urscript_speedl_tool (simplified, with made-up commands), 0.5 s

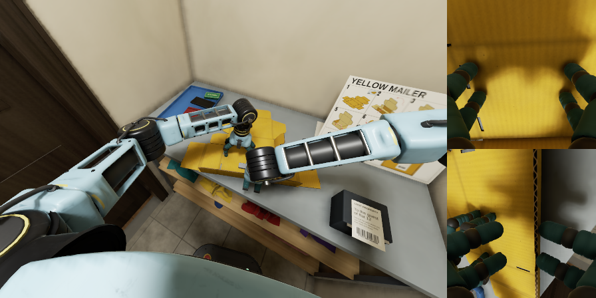R 107 478 271, 10 90 43, -21 44 -87, 30, tips 19 -23 109, 19 23 109, -19 23 108, -19 -23 109. L 65 524 388, 0 100 0, 97 0 -23, 91, tips 19 53 131, 19 -54 131, -19 -51 132, -19 54 131. Base. Head 14 52. Camera 1360, 0 79 62, 100 0 0

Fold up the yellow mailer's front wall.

right: speedl(in_tool([0.060, -0.059, 0.063, -0.03, 0.00, 0.00]), a=5)
right: rq_move(186)
right: set_thumb([0.000, 0.000, 0.000])
right: set_index([0.000, 0.000, 0.000])
right: set_middle([0.000, 0.001, 0.003])
right: set_ring([0.000, 0.000, 0.000])
left: speedl(in_tool([0.000, 0.000, 0.000, 0.00, 0.00, 0.00]), a=5)
left: rq_move(50)
left: set_thumb([0.000, 0.000, 0.000])
left: set_index([0.000, 0.002, 0.000])
left: set_middle([0.000, -0.005, 0.000])
left: set_ring([0.000, 0.000, 0.000])
set_base([0.000, 0.000, 0.000])
set_head([0.00, 0.00])
